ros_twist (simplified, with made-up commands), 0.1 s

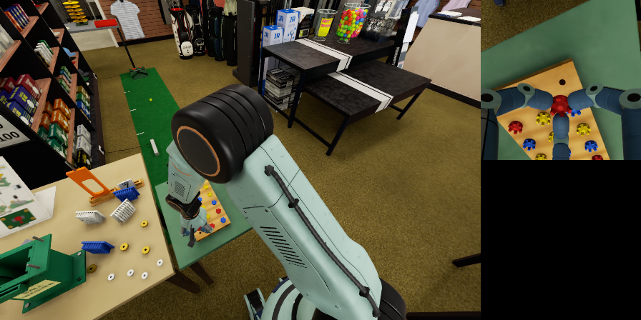R 346 250 60, 0 0 -100, 68 74 0, 18, tips 0 -18 131, 15 8 131, -14 8 131. Base. Camera 45 184 773, 62 -22 -76, -34 -94 0

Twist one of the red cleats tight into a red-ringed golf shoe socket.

twist: {linear: {x: 0.039, y: -0.102, z: 0.201}, angular: {x: 0.01, y: -0.03, z: 0.91}}
gripper: {position: 0.004}
thumb: {thumb_x: 0.000, thumb_y: 0.000, thumb_z: 0.000}
index: {index_x: 0.000, index_y: 0.000, index_z: 0.000}
middle: {middle_x: 0.000, middle_y: 0.000, middle_z: 0.000}
cmd_vel: {linear: {x: 0.000, y: 0.000}, angular: {z: 0.00}}
